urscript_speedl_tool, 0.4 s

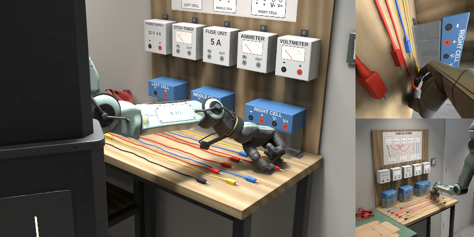R 286 586 1244, 56 70 -45, 66 -4 75, 0, tips 23 43 127, 27 69 130, 8 52 86, -13 48 76. Base. Camera 592, 0 33 94, 100 0 0

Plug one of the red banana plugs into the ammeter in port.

speedl(in_tool([-0.034, 0.004, -0.043, -0.04, 0.01, -0.05]), a=5)
rq_move(254)
set_thumb([0.000, 0.000, 0.000])
set_index([0.000, 0.000, 0.000])
set_middle([0.000, 0.001, -0.015])
set_ring([0.000, 0.003, -0.012])
set_base([0.000, 0.000, -0.002])
